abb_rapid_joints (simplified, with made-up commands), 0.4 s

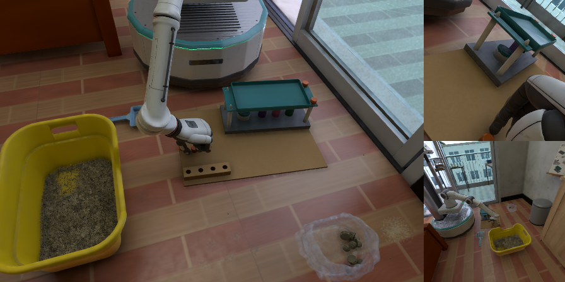R joints 18 96 36 -123 -90 64, 634 -80 29, -2 3 -100, -34 94 3, 17, tips 23 40 176, 22 94 178, 9 62 105, -14 57 94, -30 55 84. Torso joints 24. Base. Camera 1289 -137 895, -61 11 -78, 14 99 4
MoveAbsJ [17.7,96.3,36.5,-122.6,-90.3,63.8], v10, fine, tool0;
g_MoveTo 16.8;
Set_thumb [22.7,39.8,176.4];
Set_index [21.6,94.3,178.0];
Set_middle [9.4,61.6,105.3];
Set_ring [-14.0,57.0,93.7];
Set_little [-30.2,55.2,84.5];
Set_torso [23.8];
Set_base [0.0,0.0,0.0];

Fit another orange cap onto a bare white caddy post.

MoveAbsJ [17.9,96.4,36.4,-122.0,-90.9,63.7], v10, fine, tool0;
g_MoveTo 22.0;
Set_thumb [19.4,34.6,177.5];
Set_index [21.6,95.0,177.9];
Set_middle [9.3,61.8,104.8];
Set_ring [-14.1,57.1,93.7];
Set_little [-29.8,55.8,84.1];
Set_base [0.2,0.0,0.0];
